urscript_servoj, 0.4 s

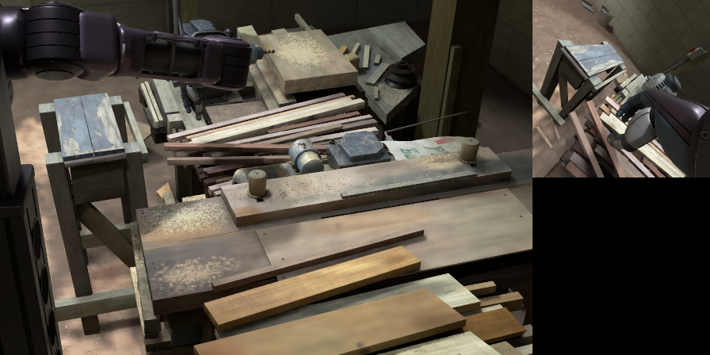R joints 50 61 -67 71 82 -37 -17, 546 -375 686, 0 -8 -100, 93 36 -3, 29, tips 13 19 104, 18 60 105, 3 60 105, -11 60 102, -24 63 92. Torso joints 547. Camera -1029 -339 1506, 84 -11 -53, -12 -99 2
servoj([0.8785, 1.0560, -1.1769, 1.2441, 1.4291, -0.6406, -0.2972])
rq_move(164)
set_thumb([0.013, 0.019, 0.104])
set_index([0.018, 0.060, 0.105])
set_middle([0.003, 0.060, 0.105])
set_ring([-0.011, 0.060, 0.102])
set_little([-0.024, 0.063, 0.092])
set_torso([0.547])

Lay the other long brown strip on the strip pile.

halt
